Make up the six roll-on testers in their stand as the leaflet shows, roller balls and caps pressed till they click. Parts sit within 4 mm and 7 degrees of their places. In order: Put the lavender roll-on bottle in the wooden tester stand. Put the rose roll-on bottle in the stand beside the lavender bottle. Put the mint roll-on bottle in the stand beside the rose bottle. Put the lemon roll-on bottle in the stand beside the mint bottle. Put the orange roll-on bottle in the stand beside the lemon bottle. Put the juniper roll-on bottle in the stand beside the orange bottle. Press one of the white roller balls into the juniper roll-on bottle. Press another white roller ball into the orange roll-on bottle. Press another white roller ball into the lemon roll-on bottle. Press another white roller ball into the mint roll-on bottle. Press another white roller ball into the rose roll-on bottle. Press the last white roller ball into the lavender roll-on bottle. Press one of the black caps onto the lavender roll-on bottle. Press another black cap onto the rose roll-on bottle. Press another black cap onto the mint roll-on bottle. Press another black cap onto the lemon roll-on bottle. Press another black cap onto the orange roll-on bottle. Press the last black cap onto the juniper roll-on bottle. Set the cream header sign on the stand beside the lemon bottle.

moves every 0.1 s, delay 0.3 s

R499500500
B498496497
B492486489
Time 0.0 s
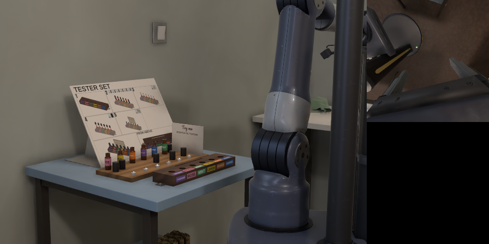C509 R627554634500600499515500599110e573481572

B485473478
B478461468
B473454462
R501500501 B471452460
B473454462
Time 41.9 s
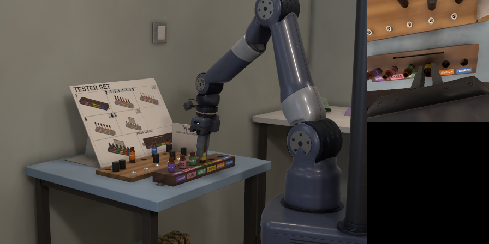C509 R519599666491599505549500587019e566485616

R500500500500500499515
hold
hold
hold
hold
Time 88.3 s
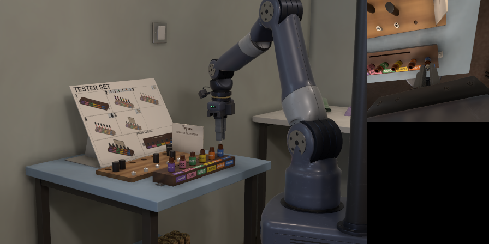C509 R535590685500600500549500587012e570487623

R500505500
R500505500
R501507499
R501510499
R500499500
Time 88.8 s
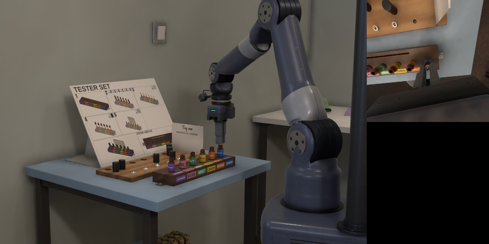C509 R535592685500600500549500587012e570487624

hold
hold
hold
hold
hold
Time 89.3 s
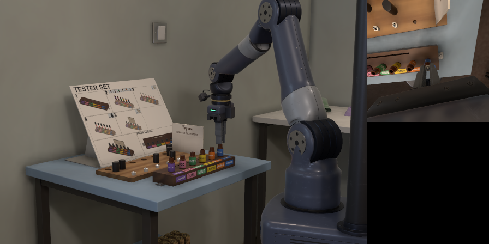C509 R535592685500600500549500587012e570487624

R501500499500500500514
hold
hold
R500499500
hold
hold
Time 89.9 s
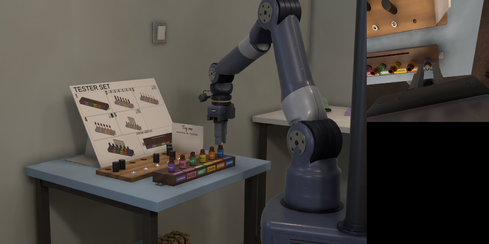C509 R535592685500600500549500587026e570487624

hold
R500488499
R498477500
R484471501500502500500
R468473502500504500500
R455486503500505500500
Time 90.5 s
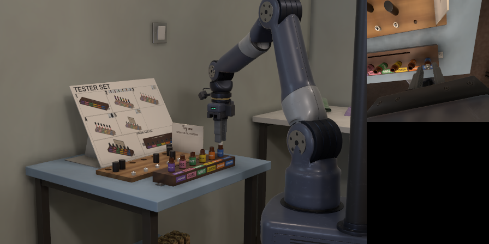C509 R535587685500600500549500587026e571486622

R449502504500505501500
R451517504500505501500
R455527503500505500500
R467531503500505500500
R476533502500504501500
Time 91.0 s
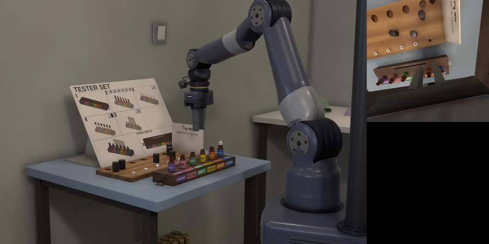C509 R511584687500600500557500582026e560491626

R488526501500502501500
R497518500500501501500
R501509500
hold
hold
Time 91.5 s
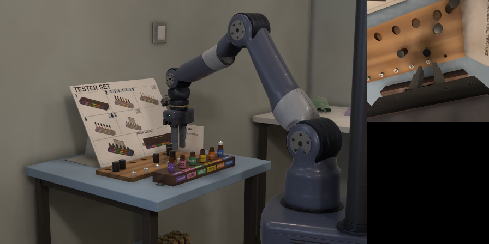C509 R500598688500600500562500579026e550499633

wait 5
R501510499
R501520500
R500520500
R501514500
R501507499
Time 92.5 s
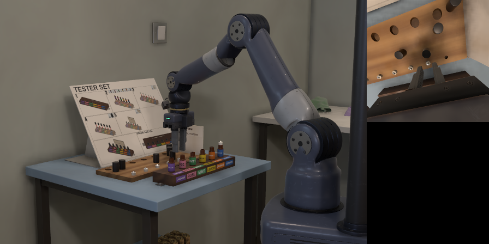C509 R501602688500600500562500579026e549501635

hold
hold
R500499500500500500474
hold
hold
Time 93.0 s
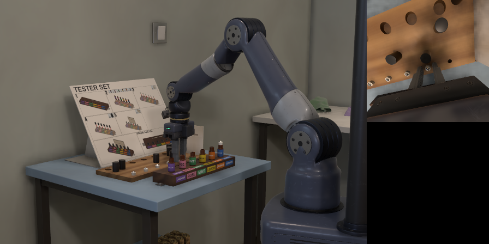C509 R501607688500600500562500579026e548502636

hold
hold
hold
R501488499
R502476499
R508463496
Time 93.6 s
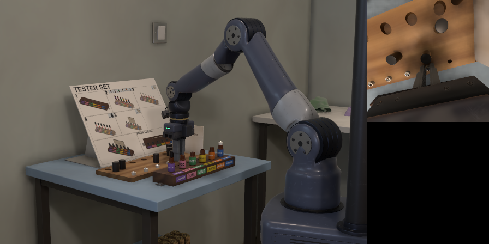C509 R500607688500600500562500579012e548502636

R515456493
R524454489500501500500
R531459485
R538468481500501499500
R542479480500501499500
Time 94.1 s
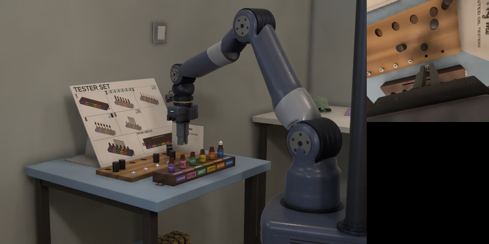C509 R506588685499600500562500578012e556493628

R539497482
R530513486
R517519492
R507516497500501500500
R502510499
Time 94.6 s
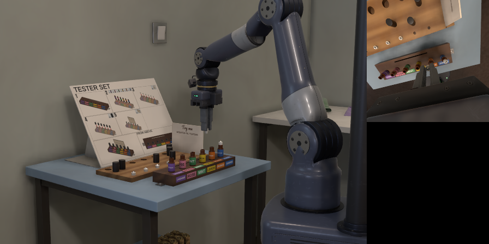C509 R526582676500600500563500578012e570484616

hold
hold
R500499500
hold
hold
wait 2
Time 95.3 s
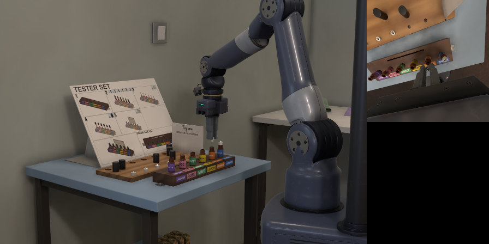C509 R527586675500600500564500577012e570485616

R500501500
R500503500
R500505500
R501506501
R501506501
R500506500
R500505500
R500505500
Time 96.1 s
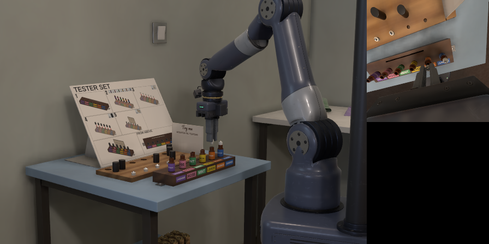C509 R527589675500600500564500577012e569485618

R501505500
R500505500
R500505500
R500506499
R501507499
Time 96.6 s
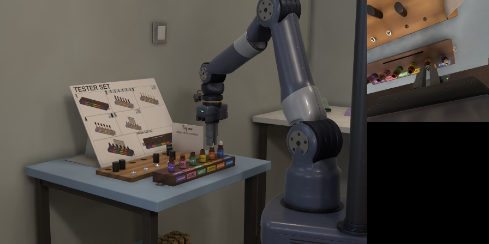C509 R527592675500600500564500577012e568486619

R500500500
hold
hold
hold
R501499500
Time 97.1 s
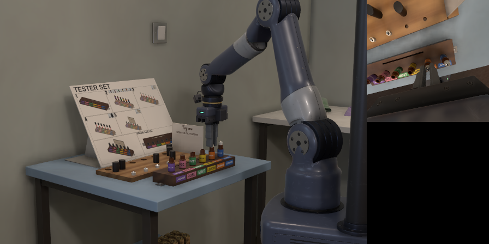C509 R527592675500600500564500577012e568486619

hold
R501499500500500500514
hold
hold
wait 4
R500500499
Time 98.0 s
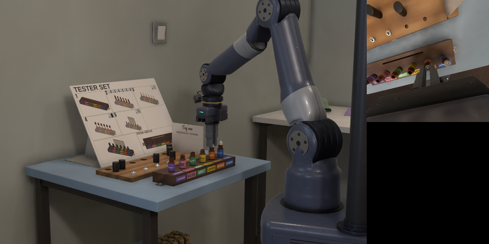C509 R527592676500600500564500577019e568486619

hold
hold
hold
R500488500
R498476500
R484470500
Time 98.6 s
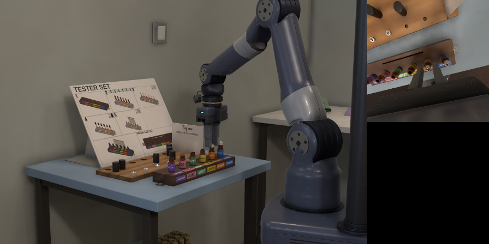C509 R527592675500600500564500577026e568486619

R467473500500499500500
R455487501
R449502502500499500500
R449517502500499500500
R454527501500499500500
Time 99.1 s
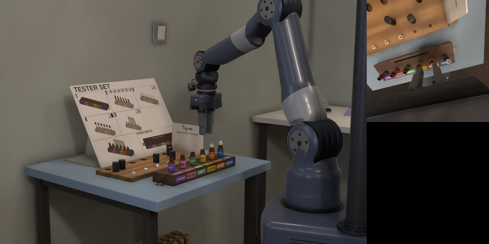C509 R518580676500600500563500578026e565486618

R465533501
R477532501500499501500
R489526501
R496518500
R500509500
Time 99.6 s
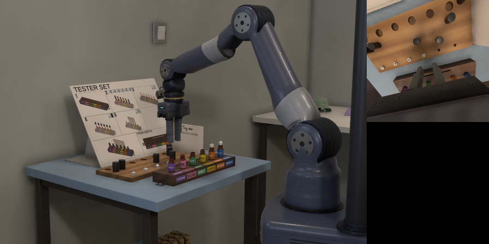C509 R494593677501600500562499579026e548497627

hold
hold
hold
hold
hold
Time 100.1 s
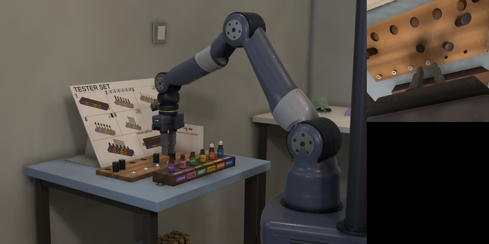C509 R492599677500600500561500579026e546499628

hold
hold
R501510499
R501519500
R500520500
R501514500
R501507499
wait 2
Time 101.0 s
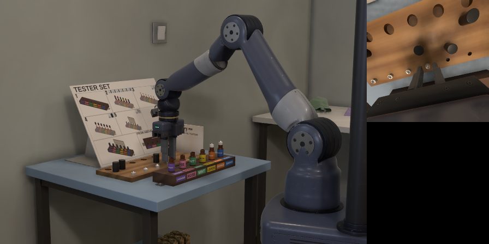C509 R492606677500600500561500579026e544501630

R501500500500500500474
hold
hold
hold
hold
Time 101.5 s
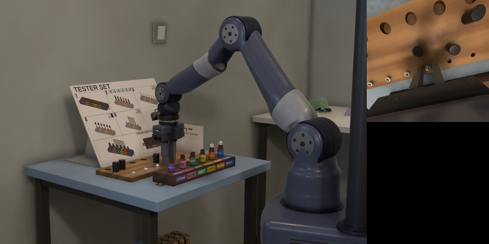C509 R492608677500600500561500579015e544501630

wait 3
R500488499
R502475499
R508463497
R515456494
R524455490500501500500
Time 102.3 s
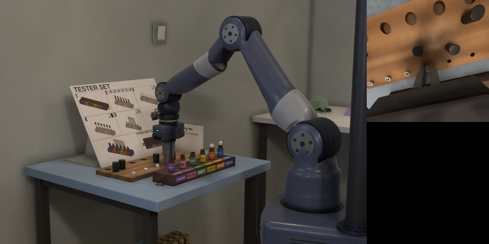C509 R492604677500600500561500579012e545499629

R532458487
R540467484
R543480482499501499500
R539497484
R531513487500501500500
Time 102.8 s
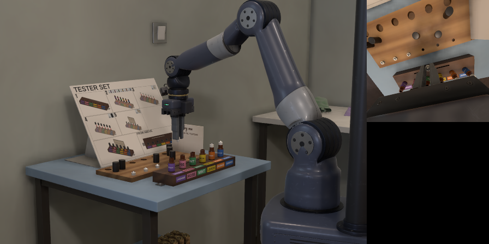C509 R504582672499600501562500578012e561487617

R518519493
R507515498
R501509500
R500503500
hold
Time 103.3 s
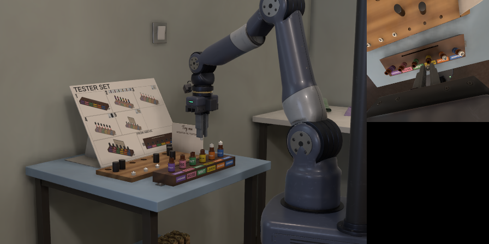C509 R520585665500600500563500577012e569484612

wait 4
R500501500
R500503500
R501505500
R501506500
R501506500
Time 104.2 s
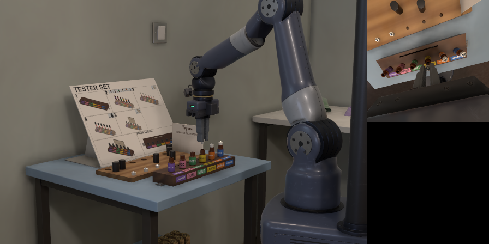C509 R519587666500600500563500577012e568484613

R500505500
R500505500
R500505500
R501505500
R501505500
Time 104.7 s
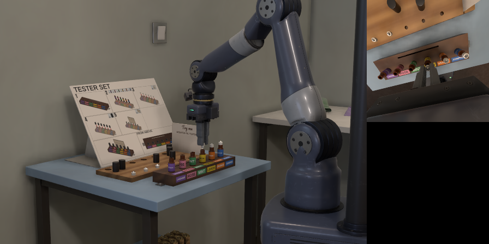C509 R520590666500600500563500577012e567485614

R500506500
R500506500
R501506499
R501509499
R500499500
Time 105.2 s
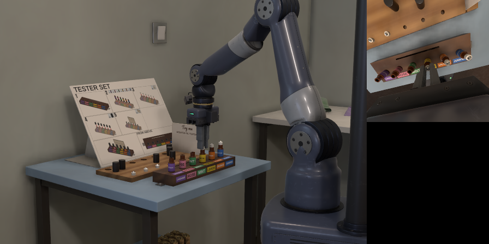C509 R519592666500600500563500577012e566485615

hold
hold
hold
hold
hold
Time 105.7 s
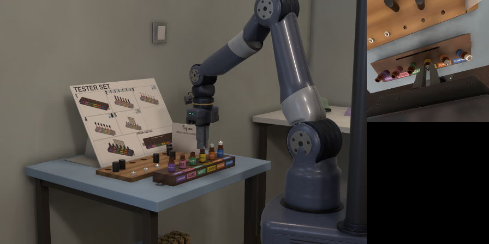C509 R519593666500600500563500577012e566485615

R501500500500500500514
hold
hold
R500499499
hold
hold
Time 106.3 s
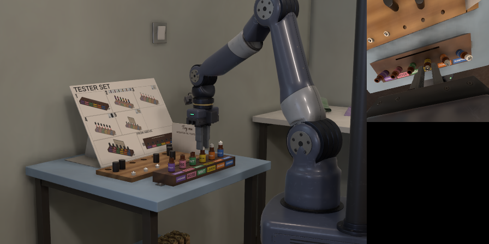C509 R520593666500600500563500577026e566485615

hold
R501490500
R499480500
R490473500
R478472500
R466481500
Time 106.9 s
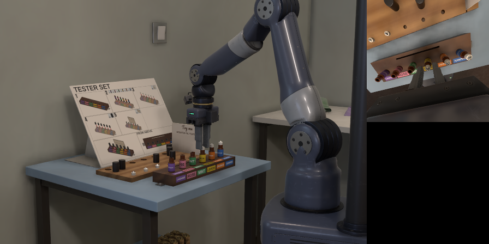C509 R520590666500600500563500577026e567484613

R457493500499499499500
R453505500
R455515500500499500500
R461523500
R466528500500499501500
